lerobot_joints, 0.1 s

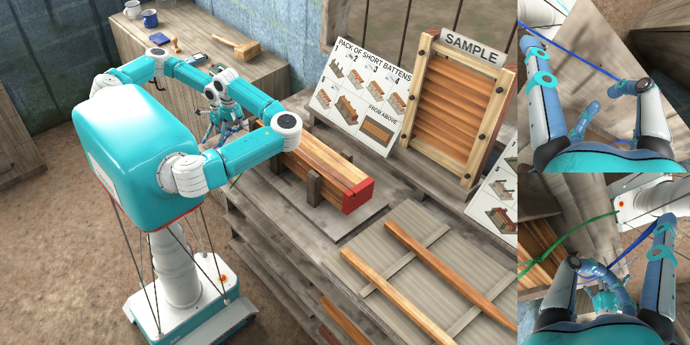R joints 88 28 -64 109 93 -98 -17, 348 -23 1010, 0 0 -100, -42 91 0, 0, tips 0 -4 111, 87 0 116, 0 7 111, -79 0 120. L joints 68 45 -74 109 75 -84 -13, 405 152 855, 0 0 -100, 0 100 0, 18, tips 0 16 111, 93 0 112, 0 -16 111, -90 0 114. Torso joints 444. Base. Camera -325 -1128 2093, 40 58 -71, 78 -62 -6
{"right_j1.pos": 87.7, "right_j2.pos": 28.2, "right_j3.pos": -63.9, "right_j4.pos": 108.9, "right_j5.pos": 92.7, "right_j6.pos": -98.1, "right_j7.pos": -16.8, "right_grip.pos": 0, "right_thumb_x.pos": 0.0, "right_thumb_y.pos": -4.4, "right_thumb_z.pos": 110.8, "right_index_x.pos": 86.6, "right_index_y.pos": 0.0, "right_index_z.pos": 116.5, "right_middle_x.pos": 0.0, "right_middle_y.pos": 6.6, "right_middle_z.pos": 110.7, "right_ring_x.pos": -78.7, "right_ring_y.pos": 0.0, "right_ring_z.pos": 119.9, "left_j1.pos": 67.9, "left_j2.pos": 45.2, "left_j3.pos": -73.8, "left_j4.pos": 109.5, "left_j5.pos": 75.5, "left_j6.pos": -83.8, "left_j7.pos": -12.8, "left_grip.pos": 14, "left_thumb_x.pos": 0.0, "left_thumb_y.pos": 15.9, "left_thumb_z.pos": 110.9, "left_index_x.pos": 92.5, "left_index_y.pos": 0.0, "left_index_z.pos": 111.8, "left_middle_x.pos": 0.0, "left_middle_y.pos": -15.8, "left_middle_z.pos": 111.0, "left_ring_x.pos": -90.1, "left_ring_y.pos": 0.0, "left_ring_z.pos": 113.8, "t1.pos": 443.8, "forward.pos": 0.0, "left.pos": 0.0, "turn_left.pos": 0.0}

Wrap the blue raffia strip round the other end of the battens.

{"right_j1.pos": 87.7, "right_j2.pos": 28.3, "right_j3.pos": -63.9, "right_j4.pos": 109.0, "right_j5.pos": 92.7, "right_j6.pos": -98.1, "right_j7.pos": -16.8, "right_grip.pos": 0, "right_thumb_x.pos": 0.0, "right_thumb_y.pos": -1.3, "right_thumb_z.pos": 108.6, "right_index_x.pos": 86.5, "right_index_y.pos": 0.0, "right_index_z.pos": 116.5, "right_middle_x.pos": 0.0, "right_middle_y.pos": 1.9, "right_middle_z.pos": 107.6, "right_ring_x.pos": -78.8, "right_ring_y.pos": 0.0, "right_ring_z.pos": 119.9, "left_j1.pos": 65.6, "left_j2.pos": 45.9, "left_j3.pos": -73.8, "left_j4.pos": 111.9, "left_j5.pos": 73.3, "left_j6.pos": -83.8, "left_j7.pos": -2.7, "left_grip.pos": 15, "left_thumb_x.pos": 0.0, "left_thumb_y.pos": 16.1, "left_thumb_z.pos": 111.6, "left_index_x.pos": 95.9, "left_index_y.pos": 0.0, "left_index_z.pos": 108.5, "left_middle_x.pos": 0.0, "left_middle_y.pos": -15.8, "left_middle_z.pos": 111.6, "left_ring_x.pos": -94.0, "left_ring_y.pos": 0.0, "left_ring_z.pos": 110.3, "t1.pos": 443.8, "forward.pos": 0.0, "left.pos": 0.0, "turn_left.pos": 0.0}
